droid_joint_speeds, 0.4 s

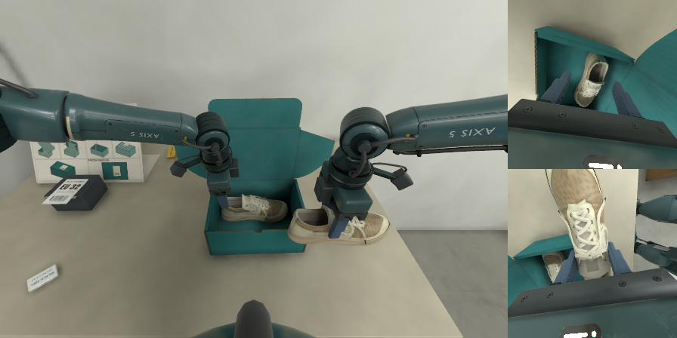R joints 117 42 -118 120 -77 73 -22, 384 -160 203, 0 0 -100, -100 -4 0, 48. L joints 105 24 -114 96 -92 66 -11, 510 80 167, 24 0 -97, 97 11 24, 72. Torso joints 422. Base. Head 0 39. Camera 115 0 561, 78 0 -63, 0 -100 0

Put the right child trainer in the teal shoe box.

[-0.25, -0.80, 0.16, -0.74, 0.13, -0.04, 0.09, 0.64, 0.07, 0.72, -0.18, 0.46, -0.08, -0.05, 0.05, 0.34, -0.001, 0.000, 0.000, 0.000, 0.00, 0.00]
